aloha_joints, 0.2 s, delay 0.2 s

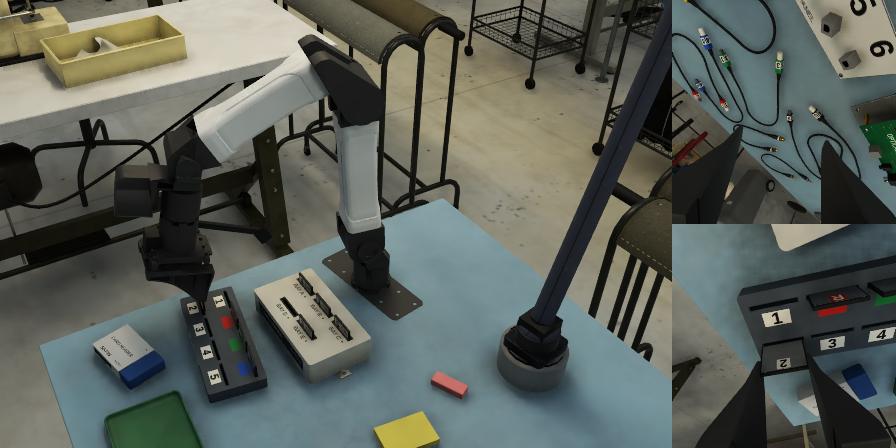R joints -23 3 114 50 89 -5, 328 -412 61, 21 -6 -98, 30 95 0, 42. L joints -12 -16 118 51 80 24, 339 312 137, 48 -7 -87, -47 82 -33, 75. Camera 682 386 817, -50 -63 -60, -78 63 -1
[-0.215, -0.276, 2.055, 0.882, 1.395, 0.421, 1.00, -0.395, 0.055, 1.996, 0.869, 1.549, -0.086, 0.56]

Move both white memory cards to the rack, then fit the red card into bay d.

[-0.215, -0.276, 2.055, 0.882, 1.395, 0.421, 1.00, -0.396, 0.056, 2.005, 0.850, 1.545, -0.086, 0.42]
